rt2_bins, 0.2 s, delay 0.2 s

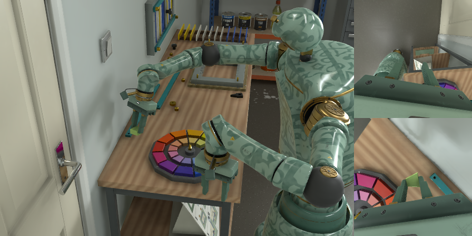R 696 -96 71, 22 22 -95, 72 -69 0, 30. L 432 356 146, 0 0 -100, 87 -49 0, 48. Base. Camera 528 1282 973, 1 -85 -53, -100 -1 -1

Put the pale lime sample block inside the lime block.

0 101 135 130 129 128 74 212 128 128 128 128 128 128 144 128 128 128
